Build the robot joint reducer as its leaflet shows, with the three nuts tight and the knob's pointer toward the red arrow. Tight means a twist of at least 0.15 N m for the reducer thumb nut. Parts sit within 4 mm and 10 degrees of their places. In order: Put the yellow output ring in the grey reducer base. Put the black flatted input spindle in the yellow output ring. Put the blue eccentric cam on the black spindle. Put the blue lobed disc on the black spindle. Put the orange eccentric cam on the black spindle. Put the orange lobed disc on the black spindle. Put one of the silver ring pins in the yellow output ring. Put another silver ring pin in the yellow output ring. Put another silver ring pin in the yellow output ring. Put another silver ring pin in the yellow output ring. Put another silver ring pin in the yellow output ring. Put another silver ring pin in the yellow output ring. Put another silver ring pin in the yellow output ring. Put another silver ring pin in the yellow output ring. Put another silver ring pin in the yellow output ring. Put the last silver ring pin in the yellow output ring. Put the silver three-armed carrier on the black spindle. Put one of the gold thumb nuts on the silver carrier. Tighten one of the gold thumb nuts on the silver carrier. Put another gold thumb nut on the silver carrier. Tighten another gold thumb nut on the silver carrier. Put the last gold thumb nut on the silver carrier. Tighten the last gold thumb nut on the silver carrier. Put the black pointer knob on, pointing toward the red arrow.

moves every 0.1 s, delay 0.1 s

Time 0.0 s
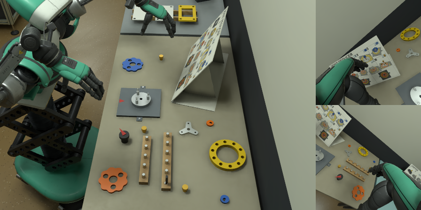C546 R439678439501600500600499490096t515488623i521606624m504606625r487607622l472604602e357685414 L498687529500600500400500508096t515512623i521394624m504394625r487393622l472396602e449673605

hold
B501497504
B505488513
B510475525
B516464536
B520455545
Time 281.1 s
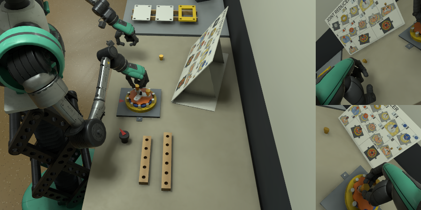C546 R478741513503600500598497518015t514530624i524561625m506560625r490542556l478541551e441715426 L462738578500600500400500504011t517472606i517434608m506456574r490460566l479461559e368655613

R501499501500460500500t501499500i500502500m500502500e518482464
R500500500500448500500t501499499i500503500m500503500
R500500500500445500500t500498499i500504500m500504500
R500500500501444500500t499497500
R500500500501444501500t500498500m500503500r500500501l500499501
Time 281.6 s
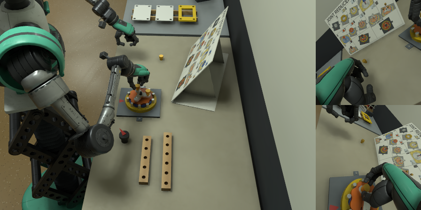C546 R478741513502600501548498588022t515527624i524565624m506564625r490541557l478541551e452703408 L462738577500600500400500504011t517472606i517434608m506456574r490460566l479461559e368655613

R501500499501445501500i500501500m500503500r500500502l500500503
R502499499501447501500i500502500r500500505l500499503
R501499500501446501500t500500501i500502501l501499506
R500499501501445501500r500500507l501498506
R500499501501444502500t500504501i500497501m500496501
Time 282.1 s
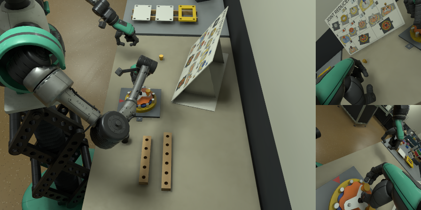C546 R478741513499600502452498588026t515526624i524568625m506567625r490540563l479539558e464693415 L462738577500600500400500504011t517472606i517434608m506456574r490460566l479461559e368655613

R500499500500444502500t500506500i500495500
R499499500500444501500t500506500i500494500m500495500r500500501
R499499500500444500500t500504499i500497499m500498499
R500499500499460501500t501510497i499495499m500496498r500500498l500501498
R500499501499483501500t501514495i499494498m500494497r500500497l501500497
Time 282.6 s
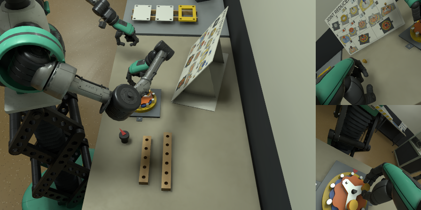C546 R478740513496600500401496514015t516532624i524562625m506562625r490540565l479539559e471688439 L462738578500600500400500504011t517472606i517434608m506456574r490460566l479461559e368655613

R499499500499512500500t500516494i499493497m499493497l501500497
R498499500500537499500t500517494i499492497m499492497r500500497l501501497
R498499500500551500500t500514496i499493498m500495498r500500497l501500497
R499499501500555500500t501515495l500500498e486510448
R499499501500556500500t501518494i499493498m500494498r500500497l500500498
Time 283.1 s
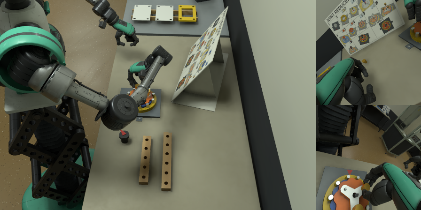C546 R478741513497600501429497570013t515533624i524561625m506561624r490540561l479539555e467692423 L462738577500600500400500504011t517472606i517434608m506456574r490460566l479461559e368655613

R499500501500556499500l500500498
R499499501501555499500r500501497l500501498
R500499502501553500500t502516495e474517477
R500500502501553500500t503515495i498495498m500495498l500501499
R501499502500555499500r500501499l500501499
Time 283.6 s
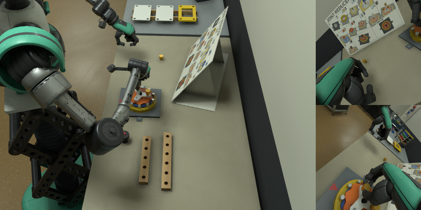C546 R478741513499600502511498599012t514532624i524560625m506560624r490541557l479540552e458696407 L462738577500600500400500504011t517472606i517434608m506456574r490460566l479461559e368655613

R501499502499556499500t503514496i499496499
R502499501499557499500t503513496m500496498l500501499
R502499501499557499500r499501499
R502499501499556499500t502513496
R501498500499541499500t501506498i499498499m500498499
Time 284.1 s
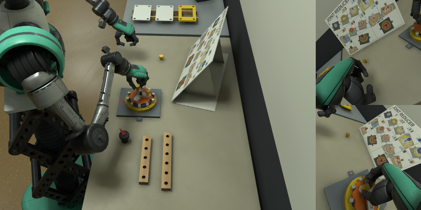C546 R478741513502600502595498532013t515532624i524560625m506560624r490542556l478542551e441714422 L462738578500600500400500504011t517472606i517434608m506456574r490460566l479461559e368655613

R501498500t500501500i500501500m500501500r501499501
Rt500499500i500501500m500501500
Rt500499500i500502500m500502500
Rt500499499i500503500m500503500
Rt500498499i500504500m500504500
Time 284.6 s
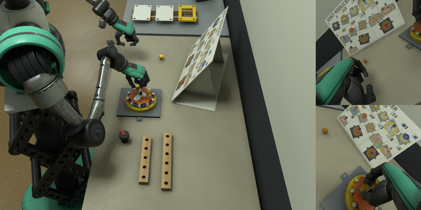C546 R478741513503600501598497517019t514528624i524562625m506563624r491541557l478542551e440716427 L462738577500600500400500504011t517472606i517434608m506456574r490460566l479461559e368655613

Rt500498499i500504500
hold
Rt501499500m500501500r500499502l501498502
R500500500500486500500t501499501i500501501m500502501r499499504l501497503
R500500501500464500500l500499504
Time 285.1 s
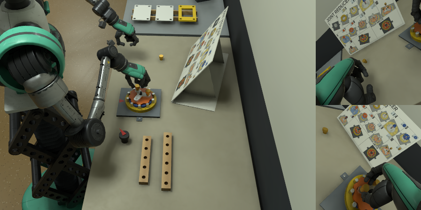C546 R478741513503600500597497525025t515526624i524566625m506566625r491540559l479540553e440715425 L462738578500600500400500504011t517472606i517434608m506456574r490460566l479461559e368655613

R500500500500449500500r499500506l500499503e522477456
R499500499500445500500i500501500l500500502
R499500499501444501500r500500504l500500502
R500500500501444501500l500500502
R501499500502445501500
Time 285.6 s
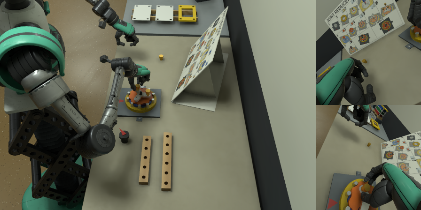C546 R478741513502600501533499595027t515526625i524568626m506567625r490540565l478539557e454701408 L462738577500600500400500504011t517472606i517434608m506456574r490460566l479461559e368655613

R501498500501445502500r500500501l501500502
R501498500501445502500
R500499501501444502500t500501500i500498500m500499500l501500502
R500499501501444501500t500506500i500494500m500495500l500500501
R500499501501444501500
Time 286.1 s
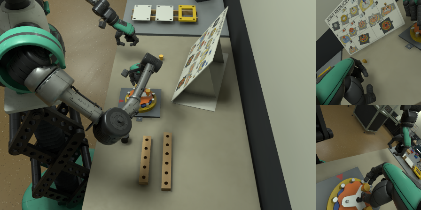C546 R478741513499600501437498578023t515527625i524566626m506566625r490540566l479539559e466693420 L462738577500600500400500504011t517472606i517434608m506456574r490460566l479461559e368655613

R500498500500444501500t500505500i500495500m500495500
R499498500500444501500t500503499i500498499m500499499
R499498500500458501500t501509497i499495498m500497498r500500498l500500499
R500499500499481501500t501516495i499493497m500494497r500500497l501500497
R499499500499509500500t501518494i499492497m499493497
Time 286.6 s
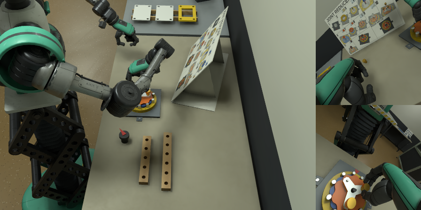C546 R478741513496600500401496511014t516532624i524561625m506561624r490540565l479539558e471688440 L462738578500600500400500504011t517472606i517434608m506456574r490460566l479461559e368655613

R499499500500535500500t500518493i499491497m499493497r500500497l501501497
R499500500500551500500t501520493i498490497m499493497r500500497
R499499501500555500500t501519493l500500498
R499499501500556499500r500500497l500500498e484507450
R499500501501556499500l500500498
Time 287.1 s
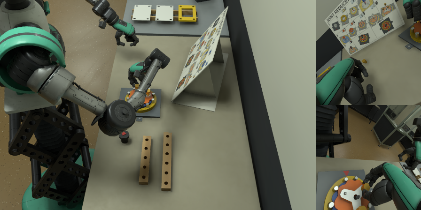C546 R478741513498600501443498582012t514533624i524560625m505560624r490540561l479540554e465694418 L462738577500600500400500504011t517472606i517434608m506456574r490460566l479461559e368655613

R500500501501555500500t502517494i499492497m500494498r500501497l500501498
R500499502501553500500r500501497l500501498e476515477
R500499502500553500500t503516495i499493498m500495498e471524490
R500499502500555500500t503515495i498494498r500501498l500501499
R501499502500556499500i498495499l500501499
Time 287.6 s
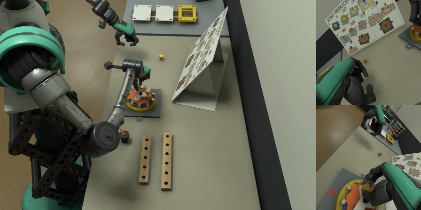C546 R478741513500600502539498592012t514532624i524559625m505560624r490541557l478541552e452702408 L462738577500600500400500504011t517472606i517434608m506456574r490460566l479461559e368654613

R501499501500556499500t503514496m500496499r500501499
R501499501499557499500r499502499
R502499501498557499500t503514496
R501499501498544499500t501507498i500497499m500498499r500501500
Rt500501500i500501500m500501500r501499500
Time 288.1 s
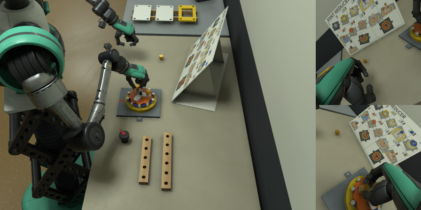C546 R478741513503600501598497521013t514531624i523559625m505559624r490543556l478542551e438716426 L462738578500600500400500504011t517472606i517434608m506456574r490460566l479461559e368654613

R501499500499492500500t500499500
R501500500499466500500i500502500m500502500r500499500e517486469
R501501499499450500500t501499499i500503500m500502500
R500501499499445500500t500499499i500504500m500503500
R500501499500444501500t500497499i500504500m500503500
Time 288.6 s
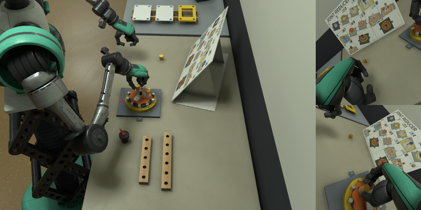C546 R478741513503600501570497572019t515528624i523563625m505563624r490542556l478542551e446709413 L462738577500600500400500504011t517472606i517434608m506456574r490460566l479461559e368654613

R501501499500444501500
R501500499500444501500t500499500i500503500m500502500r500499502l500499501
R501500499500444501500m500502500r500499506l501497503
R502500500501445502500m501502501l500499504
R501500500501444502500t500500501m501502501l500499503
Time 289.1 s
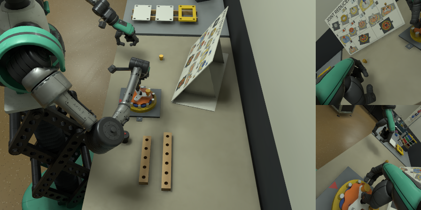C546 R478741513500600502475498597025t515526624i523567625m506566625r490541561l478540554e461695411 L462738578500600500400500504011t517472606i517434608m506456574r490460566l479461559e368654613

R500500500500444502500t500504501i500496501m501496501r500500505l501499506
R500499500500444501500i500496500m500495500l501499505
R499499500500443501500t500505500i500495500m500494500
R500499500499443501500t501503499m500498499
R500498500499456501500t501510497i500495498m500496498r500500499l500501499
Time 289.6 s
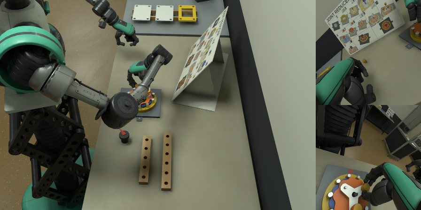C546 R478741513498600501408497539017t515530625i523562625m506561625r490541566l479539559e468691429 L462738578500600500400500504011t517472606i517434608m506456574r490460566l479461559e368654613

R499498500499478501500t502517495i499491497m499493497r500500497l500500497
R499499499499505501500t501520493i499489496m499491496l501500497
R499499499500532500500r500500497l501500497
R499499500500550500500m500493497r500500497
R499499500500555500500t502518494i498491497l500500498
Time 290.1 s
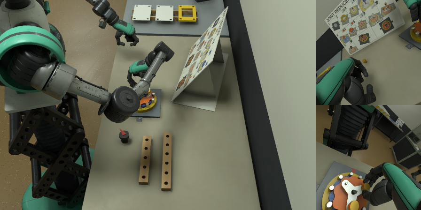C546 R478741513497600501414497551012t514532624i524560625m506559624r490541562l479539556e468692429 L462738577500600500400500504011t517472606i517434608m506456574r490460566l479461559e368654613

R499499500501556500500t503517495i498492498m500494498r500500497l500500498
R499499501501556500500t503515495i498493498l500501498e482505453
R499499501500555500500t503514496i498494498m500495498r499501497l500501498
R499500501500554499500t503512496i499495498m500496498l500501498
R499500501500553499500t503510497i499496499m500497499r500501498
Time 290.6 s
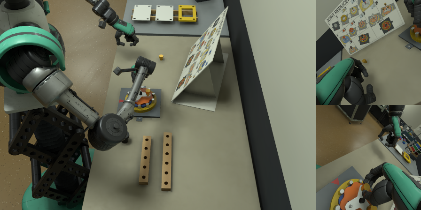C546 R478741513500600502498498600013t514532624i524560625m506559624r490541558l479540552e459696408 L462738577500600500400500504011t517472606i517434608m506456574r490460566l479461559e368654613

R500499501501554499500t503509498m500498499r500501498l500501499
R500499501501556499500t503510497m500497499l500501499
R500499501500556499500r500501499
R501499501499556499500
R501499501499557499500
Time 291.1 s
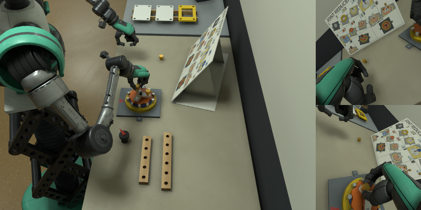C546 R478741513502600502584497555013t514531624i524560625m506560625r490542556l478542551e446710415 L462738577500600500400500504011t517472606i517434608m506456574r490460566l479461559e368654613

R501498501499546499500t501506498i499498499m500499499
R500498501499523499500t500501500i500501500m500501500
R501499501498505499500t500499500m500501500
Ri500502500m500501500
Rt501499500i500503500m500502500
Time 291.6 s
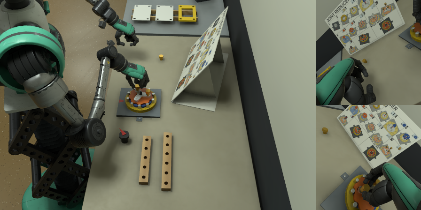C546 R478741513503600500598497517017t513528624i524561625m506561625r490542556l478542551e441715427 L462738577500600500400500504011t517472606i517434608m506456574r490460566l479461559e368654613

Rt501499500i500504500m500503500
R500500500500500500500t501497499i500505500m500505500r500499502l500499501
Rt501497499i500504500m500505500r500498506l501498505
Rt501498500r500500505l500499504
R500500499500490500500t501500501m500502501r500499503l500499503
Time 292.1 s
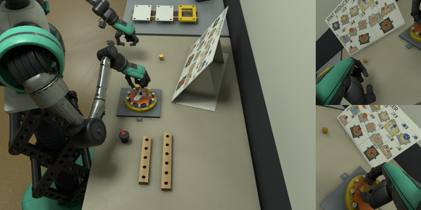C546 R479741513503600500598497517026t515525624i523567625m506567625r490541561l479540555e441715427 L462738578500600500400500504011t517472606i517434608m506456574r490460566l479461559e368654613

R500500500500468500500t500501501r500500502l500500502
R500500500500451500500e521478457
R500500499500445501500r500500502l500500502
R499500499501445501500r500500502
R500499500501445501500l500500502
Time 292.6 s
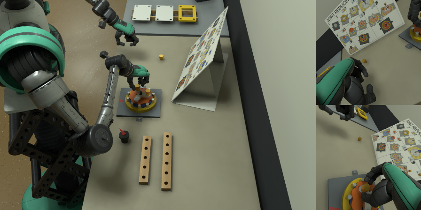C546 R478741513502600501555498584026t515526625i523567625m506568626r490541564l478540557e451704409 L462738577500600500400500504011t517472606i517434608m506456574r490460566l479461559e368655613

R500499500501445501500r500500502
R501499500501446501500
R501499500501447502500l501500501
R501498501501446502500
R500498501501444502500t500505500i500496500m500495500
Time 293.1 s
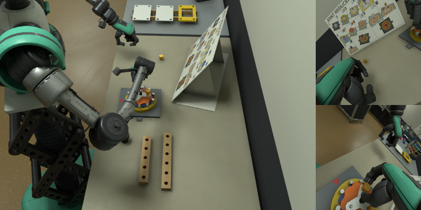C546 R478741513499600501460498592026t515526625i523567625m506568626r490541565l479540559e464693413 L462738578500600500400500504011t517472606i517434608m506456574r490460566l479461559e368655613

R500499501501444501500t500506500m500494500
R499499500500444501500i500496500m500494500
R499499500500444501500t500501499i500501500m500499499
R500498501500452501500t501507498i500498500m500498499l500500499
R500498501499473501500t501514495i499495498m500495497r500500497l500500497
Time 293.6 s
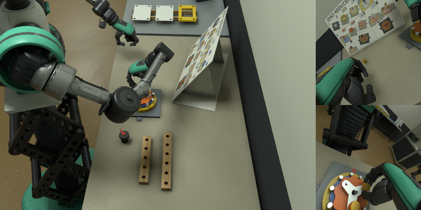C546 R478741513497600501402497517017t515531624i524564625m506562625r490541566l479540559e471688438 L462738578500600500400500504011t517472606i517434608m506456574r490460566l479461559e368655613

R499499500499500500500t502520493i499491497m500491496
R498500500500528500500t501519493
R498500500500547500500i499492498m499492497r499500497l501501498
R498499500500555500500t501519493l501501498e488510448
R498499500500556500500r500500497l500501498
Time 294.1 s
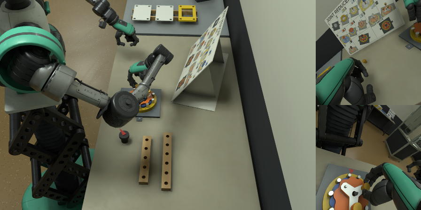C546 R479741513498600501423498564012t515533624i524561625m506560624r490541561l479540555e468692425 L462738577500600500400500504011t517472606i517434608m506456574r490460566l479461559e368655613

R499500501501556500500m500492497r500501497l500500498
R499500502501556499500
R499499502501555499500t503518494i499494498m500493497r500501497l500501498e476514472
R499500502501554500500t503517494m500494497l500501498e472523485
R500500502501555500500t503516495r500501498
